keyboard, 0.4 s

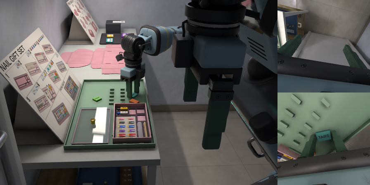R -15 513 980, 1 100 0, 55 0 84, 42. L 91 203 326, 0 100 0, 5 0 -100, 110. Base. Camera 536, 1 46 89, 100 -2 0

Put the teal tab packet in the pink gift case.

R> x12
